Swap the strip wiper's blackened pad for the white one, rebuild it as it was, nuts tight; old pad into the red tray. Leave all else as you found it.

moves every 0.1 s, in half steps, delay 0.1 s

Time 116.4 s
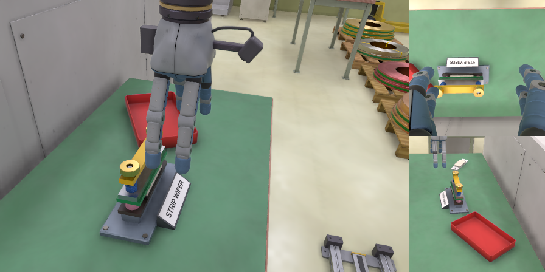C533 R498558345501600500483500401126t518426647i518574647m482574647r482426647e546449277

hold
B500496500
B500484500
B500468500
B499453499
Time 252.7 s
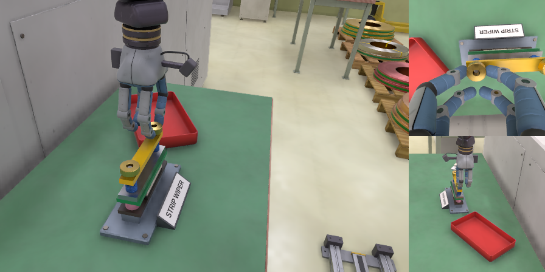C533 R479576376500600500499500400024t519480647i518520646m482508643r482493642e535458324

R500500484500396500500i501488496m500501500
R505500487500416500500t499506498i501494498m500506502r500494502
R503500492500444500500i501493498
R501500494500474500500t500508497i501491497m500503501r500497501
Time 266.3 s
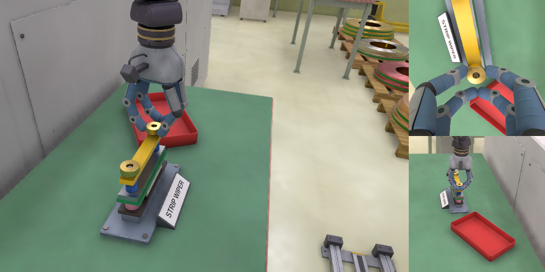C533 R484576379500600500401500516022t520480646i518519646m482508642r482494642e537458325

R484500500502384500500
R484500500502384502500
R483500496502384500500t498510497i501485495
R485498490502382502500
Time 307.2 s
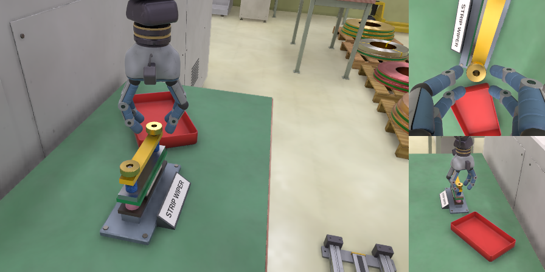C533 R483576380500600500400500499040t519472647i518528647m482527646r482473646e537458326

R518500496498618500500r500499500
R515500490498618500500
R513500486498618500500
R508500485500618500500
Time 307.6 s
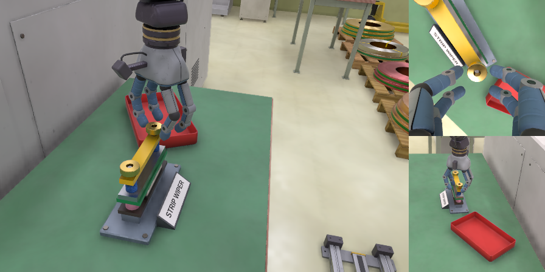C533 R487576378499600500439500580040t519472647i518528647m482528646r482472646e539456324

R507500487500594498500
R503500494500550500500
hold
R500500500
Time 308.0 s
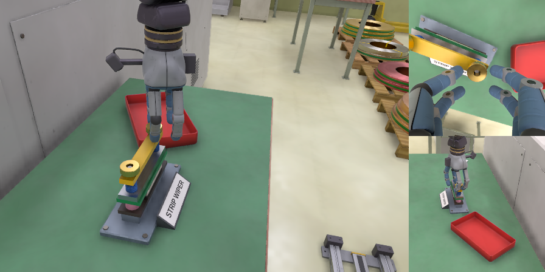C533 R488576377500600500478499598040t519472647i518528647m482528646r482472646e540455323

hold
Rt499504499i500497500m500497500r500503500
Rt499506499i500495500m500494500r500506500
Rt500506500m500496500r500509500
Rt500504500i500495500m500496500r500504500
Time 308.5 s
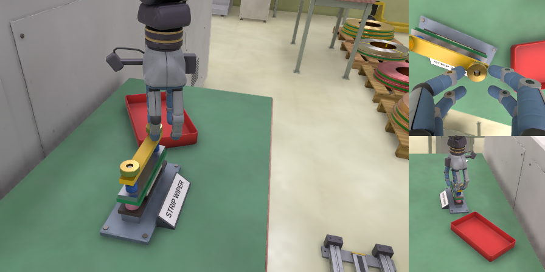C533 R488576377500600500478499597031t518477646i518524647m482524646r482477646e540455323

Rt500504500i500495500m500496500r500504500
Rt500504500i500495500m500496500r500503500
Rt500501500i500499500m500499500r500501500
Rt500504498i500493497m500495498r500506498
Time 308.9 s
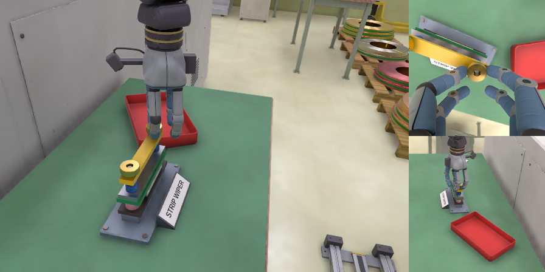C533 R488576377500600500478499597026t518479647i518522647m482520646r482481646e540455323

Rt500509497i500486495m500489496r500511496
Rt500512496i500483494m500486495r500514495
R500500500500494500500t500511496
R500500502500486500500t500512496i500482494m500493498r500507498
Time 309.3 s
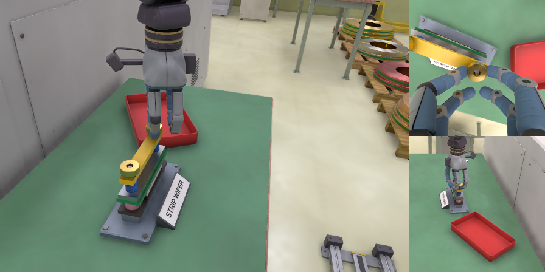C533 R488576377500600500476499597024t518481646i518521646m482508642r482493642e540455323

R498500504500470500500
R497498506500450500500
R495498509500428500500i500483494m500498499r500502499
R493500513500408500500t499510497i500484495m500499500r500501500
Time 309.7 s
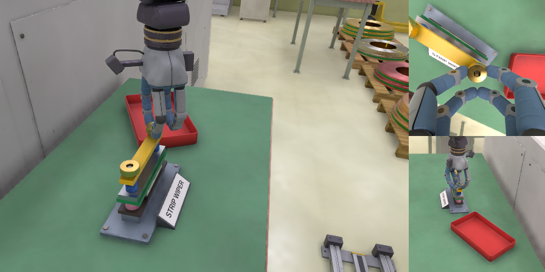C533 R487576378499600500453500588024t519481646i518521646m482507642r482494642e540456324

R489500513502396500500t499509497i500486496m500501501r500499501
R487500510502392500500t499508497i500488496m500502501r500498501
R485500506502392500500t499508498i500489497m500503501r500497501
R485500506500392500500t499507498i500491498m500504501r500496501
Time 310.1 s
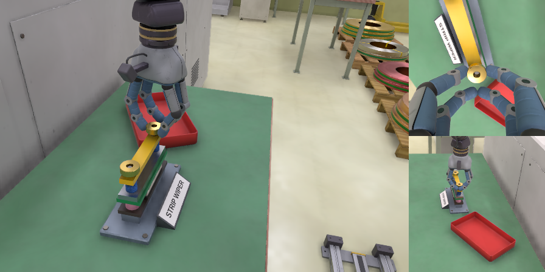C533 R485576380500600500404500528024t519480647i518520646m482509643r482492643e538457325

R484500500500392500500t499506498i500492498m500504501r500496501
R484500500502392502500
R484500498502392502500i501493498m500502501r500498501
R485500494502394500500i501493498m500502501r500498501
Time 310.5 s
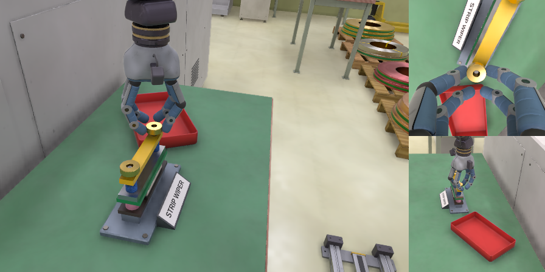C533 R482576380500600500407500463025t519480647i518520647m482512644r482489644e537458326

R485500492502394500500t500508497i501490497m500499500r500501500
R488500485500392500500t500509497i501489497m500497499r500503499
R492498485500392500500t500510497i501488496m500496498r500504498
R492498485500392502500t499511497i501487496m500495498r500505498
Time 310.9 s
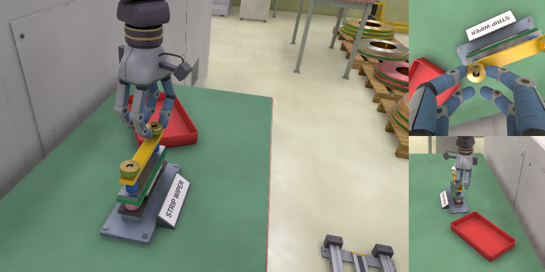C533 R480576378500600500457500410024t519479647i518520647m482512644r482490644e535458325

R498500484502394502500i501488496m500497499
R500500484502394502500i501489496m500499500r500501500
R500500484500402500500t499509497i501490497m500502501r500498501
R503500488500420500500t499506498i501494498m500506502r500494502
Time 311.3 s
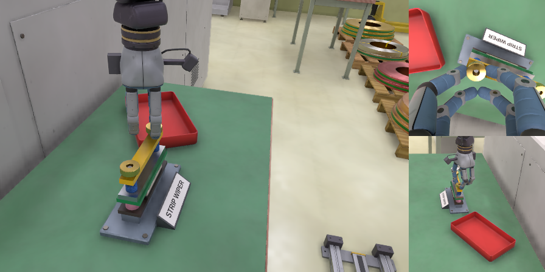C533 R479576374500600500536500407025t519479647i518520647m482509643r482493643e536457323

R501500492500446500500t499506498i501495498m500506502r500494502
R501500494500474500500t499505498i501495499m500506502r500494502
R502500498500492500500i501494499m500502501r500497501
Rt500508497i501491497m500498499r500502499
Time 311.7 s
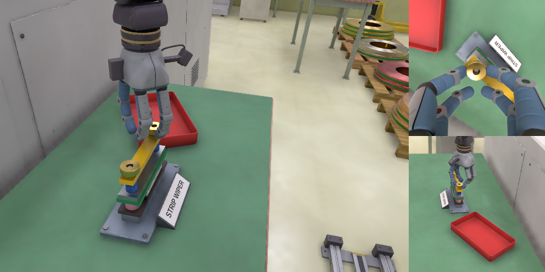C533 R480576373500600500558500419025t519479647i518520647m482515645r482486645e536457322

Rt500512496i501487496m500493497r500507497
R500500500500504500500t500506498i501494498m500497499r500504499
R500500502500510500500t500499500i500501500m500502501r500498501
R498500502500520500500m500505502r500495502
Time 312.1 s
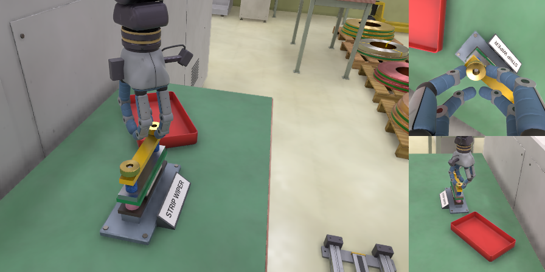C533 R480576373500600500556500417025t519479647i518520647m482511644r482490644e536457322

R496500504500534500500t500499500i500501500m500505501r500495501
R497500508500560500500t500499500i500501500m500504501r500496501
R498500514498588500500t500499500i500502500m500503500r500497500
R500500516498606500500t500495500i500505500m500506501r500494501
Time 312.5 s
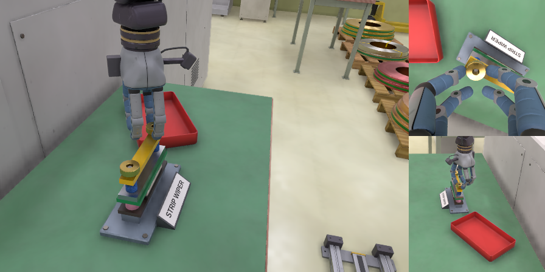C533 R479576375500600500519500402029t519477647i518522647m482516645r482485645e536457323

R500500518498614498500t500494500i500507500m500510501r500489501
R504500518500616498500t500496500i500505500m500510501r500489501
R508502517500616500500
R512500513500616500500
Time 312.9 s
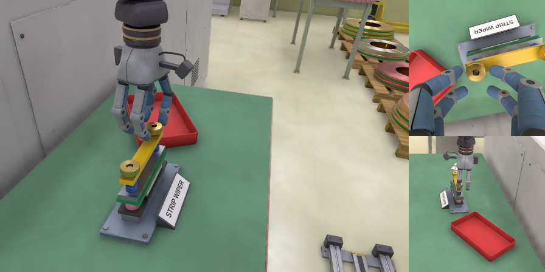C533 R480576378500600500443500418040t519472647i518528647m482526646r482474646e535458325

R513500511498616500500r500498501
R515500508498616500500
R517500506500616500500
R518500502500614500500
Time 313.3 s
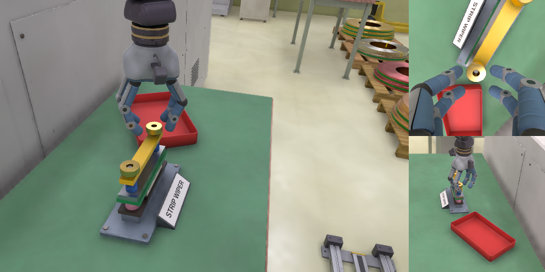C533 R483576380500600500401500485040t519472647i518528647m482527646r482472647e537458326

R518500498498614500500
R515500494498616500500
R515500490498616498500
R513500488500616498500
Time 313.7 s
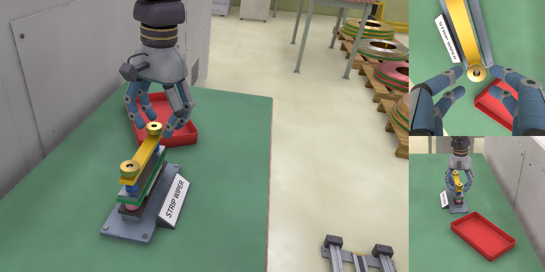C533 R486576379500600500421500561040t519472647i518528647m482527646r482472647e539457325

R511500487500616500500
R506500485500616500500
R504500483498616500500
R500500482498614500500
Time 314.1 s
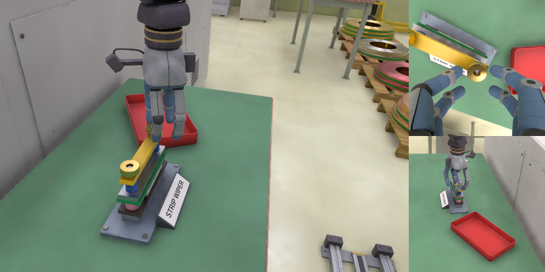C533 R488576376500600500490500600040t519472647i518528647m482527646r482472647e540455323

R498500482498614500500
R494502485500616500500
R490502485500616500500
R488500487498616500500
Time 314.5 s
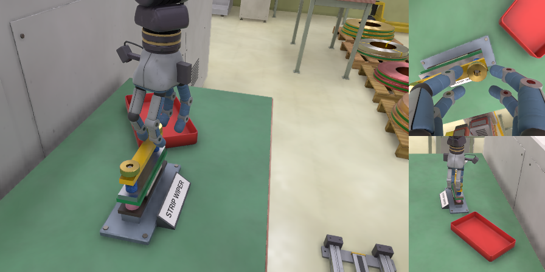C533 R487576373500600501565500576040t519472647i518528647m482527646r482472647e540455321

R485500490498616500500
R483500494498616498500
R481500496500616498500
R484500500500616500500
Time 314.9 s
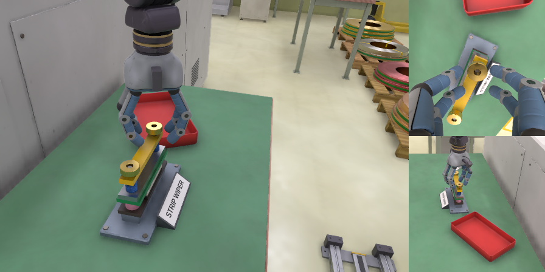C533 R483576371500600500600500505040t519472647i518528647m482527646r482472647e538455321

R484500502500616500500
R486500504498592500500
R492500503498548500500
hold
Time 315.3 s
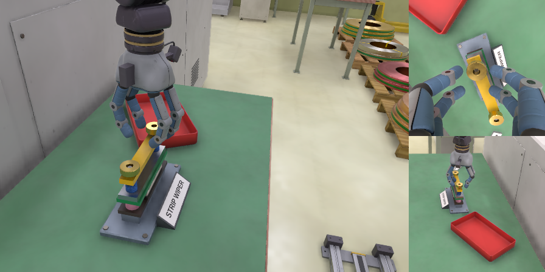C533 R481576372500600500585500448040t519472647i518528647m482527646r482472647e537456321

hold
hold
Rt500505500i500496500m500497501r500504500
Rt500506500i500494500m500494501r500506500
Rt500506500m500496501
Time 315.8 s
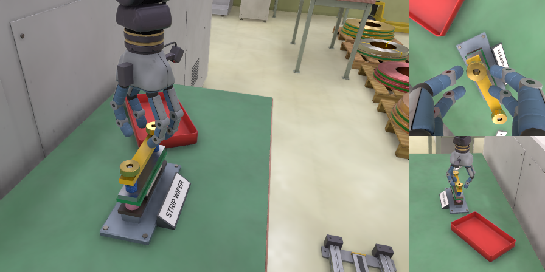C533 R481576372500600500584500446034t519475647i518525647m482525647r482475647e537456322

Rt500506500i500494500m500494500r500506500
Rt500502499i500498499m500498499r500502499
Rt500506498i500493498m500492498r500507498
Rt500510496i500487495m500487495r500512495
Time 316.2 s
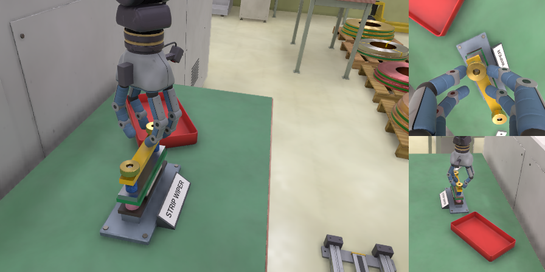C533 R481576372500600500584500446027t519479647i518522647m482520646r482480646e537456322

Rt500513495i500483494m500484494r500516494
R500500500500496500500t500512496r500512496
R502500500502486500500t500513496i500483494m500493498r500507498
R506498497502468500500
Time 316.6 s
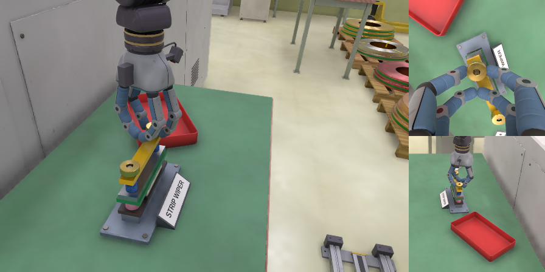C533 R481577372500600500586500448024t519480646i518520646m482507641r482493642e537456322

R508498497500450500500
R512500497500426500500t499511496i500484495m500498500r500501500
R516500498500404500500t499510497i500487496m500501500r500500501
R516498500502388500500t499509497i500488497m500502501r500498501
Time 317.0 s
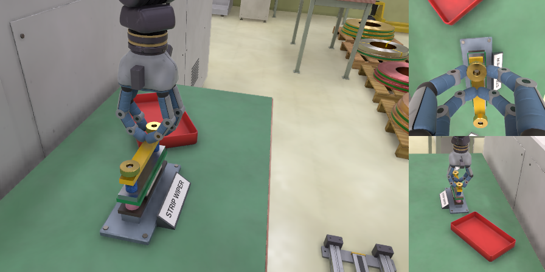C533 R483576371500600500600500496024t519480647i518520646m482507642r482493643e538455321

R517500504502382500500t499508497i500489497m500503501r500497501
R517500506500380500500t499507498i500491497m500504501r500496501
R514500513500382500500t499506498i500491497m500504501r500496501
R512500515500382502500t500505498
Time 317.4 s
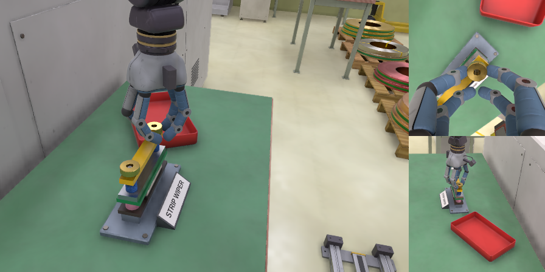C533 R486576373500600500571500570025t519480647i518521647m482511643r482489644e540455321

R508500515502382502500t500506498i500490497m500501500r500499500
R508500515502382500500t500509497i500487496m500497499r500504499
R502500518502382500500t500511496i500483494m500493497r500507497
R498500518500380500500t499512496i500482493m500493497r500507497
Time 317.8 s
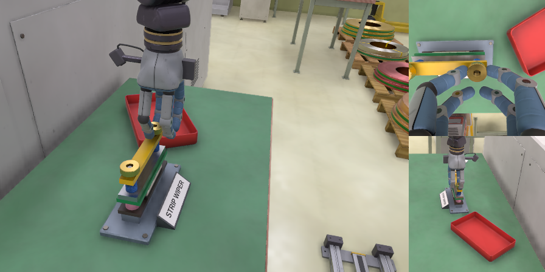C533 R487576376500600500497500600024t519480646i518521646m482509643r482491643e540455323

R498498516500380500500t499511496i500484494m500495498r500504498
R492498515502382500500t499510497i500485495m500499500r500501500
R491500513502382500500t499509497i500487496m500501501r500499501
R487500512500382500500t499508497i501488496m500502501r500498501
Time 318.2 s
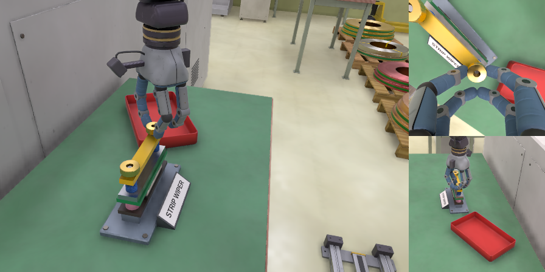C533 R486576379500600500425500566024t519480647i518521646m482507642r482493642e539456325

R483500508500380500500i501489496m500502501r500498501
R483500506502380500500t499506498i501490497m500503501r500497501
R482500500502380500500i501490497
R482498498502382502500t499507498i501490497
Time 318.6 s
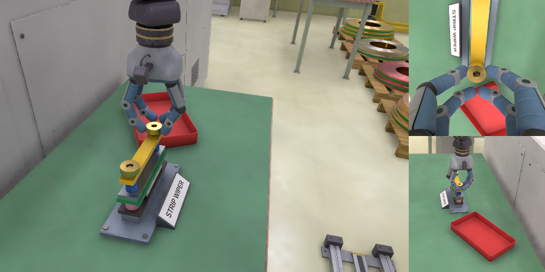C533 R483576380500600500401500489024t519480647i518520646m482510643r482490643e537458326

R481500496500382502500t499509497i501489497m500499500r500501500
R485500490500382500500t499507498i501491498m500501501r500499501
R485500490502382500500t499508497i501490497m500499500r500501500
R488500485502382502500t499507498i501492497m500501500r500499500
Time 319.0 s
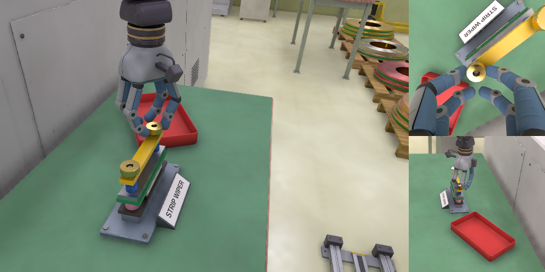C533 R480576379500600500432500426025t519479647i518520647m482510644r482490644e536458326

R490500485502382502500i501492497m500501500r500499500
R496500482500382500500i501492497r500499500
R502500482500382500500t500509497i501490497m500499500r500501500
R502500484500394500500t500511497i501487496m500497499r500504499
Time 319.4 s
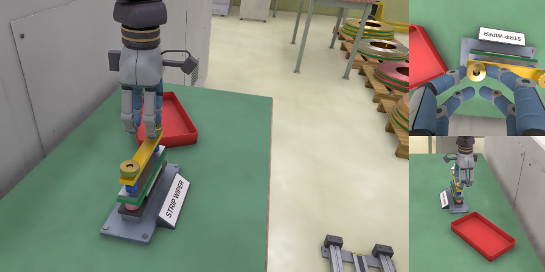C533 R479576375500600500518500402025t519479647i518520646m482511644r482489644e535458324

R504498485502414500500i501487496m500496499
R501500490500444500500i501487496
R501500494500474500500t499509497i501489497m500501500r500499500
Rt499507497i501493498m500504501r500496501
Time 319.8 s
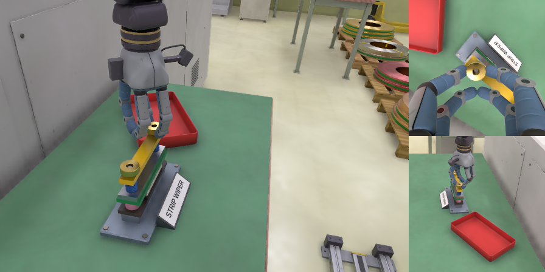C533 R480576373500600500558500418024t519480647i518520646m482508643r482492643e536457322

Rt499505498i501495499m500506502r500494502
R500500500t499505498i501496499m500506502r500493502
R500500500500502500500t500503499i501498499m500501500r500498500
R498500502500508500500t500501500i500499500m500497499r500504499
